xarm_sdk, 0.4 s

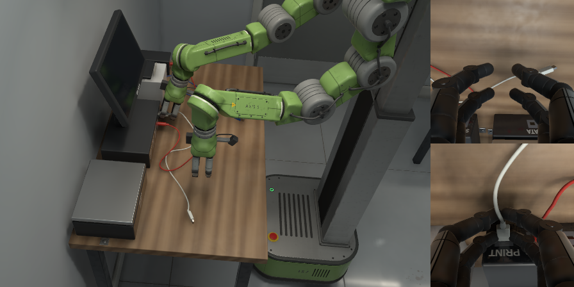R 598 36 37, 27 0 -96, -1 100 0, 0, tips 19 -8 144, 18 6 145, -18 16 147, -18 -13 147. L 454 327 110, 0 0 -100, -1 100 0, 22, tips 18 19 147, 18 -19 147, -18 -18 146, -18 18 146. Base. Camera 419 1145 1086, 0 -69 -73, -100 -7 6
right.set_servo_cartesian([597.7, 35.8, 37.2, -180.0, 15.4, -179.5])
right.set_gripper_position(0)
right.move_thumb(18.5, -7.9, 143.9)
right.move_index(18.4, 6.3, 144.7)
right.move_middle(-18.4, 15.8, 147.0)
right.move_ring(-18.4, -12.6, 146.8)
left.set_servo_cartesian([453.6, 327.5, 109.9, 179.8, -0.1, -179.7])
left.set_gripper_position(146)
left.move_thumb(18.5, 18.9, 146.9)
left.move_index(18.4, -18.8, 146.8)
left.move_middle(-18.4, -17.9, 146.5)
left.move_ring(-18.4, 18.1, 146.4)
base.move(0.0, 0.0, 0.0)

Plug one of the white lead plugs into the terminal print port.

right.set_servo_cartesian([593.9, 36.3, 35.3, -179.9, 15.4, -179.5])
right.move_thumb(18.5, 2.9, 139.1)
right.move_index(18.4, -8.2, 136.4)
right.move_middle(-18.4, -7.5, 136.6)
right.move_ring(-18.4, 9.8, 136.5)
left.set_servo_cartesian([453.5, 327.5, 110.0, 179.8, 0.0, -179.7])
left.move_thumb(18.5, 19.1, 146.6)
left.move_index(18.4, -19.2, 146.1)
left.move_middle(-18.4, -17.6, 146.1)
left.move_ring(-18.4, 18.3, 146.4)
base.move(0.4, 0.0, 0.0)
